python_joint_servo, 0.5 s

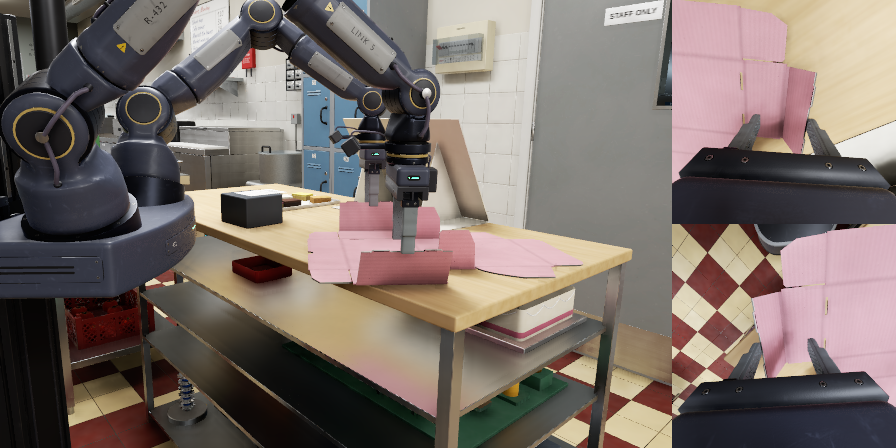R joints -10 49 -5 81 -16 53 17, 550 -143 918, 0 5 -100, 0 100 5, 66. L joints 9 44 5 81 -25 56 11, 547 254 918, 0 -5 -100, -1 100 -5, 67. Torso joints 550. Base. Camera 400 -917 1103, 5 98 -20, 100 -5 1
right.servo_j([-0.174, 0.854, -0.090, 1.417, -0.286, 0.930, 0.291])
right.gripper.move(0.066)
left.servo_j([0.153, 0.775, 0.092, 1.421, -0.445, 0.970, 0.186])
left.gripper.move(0.067)
torso.move(0.550)
base.move(0.000, 0.000, 0.000)

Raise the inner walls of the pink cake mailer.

right.servo_j([-0.091, 0.870, 0.009, 1.426, -0.184, 0.877, 0.215])
right.gripper.move(0.065)
left.servo_j([0.242, 0.799, 0.205, 1.434, -0.356, 0.932, 0.127])
left.gripper.move(0.065)
torso.move(0.549)
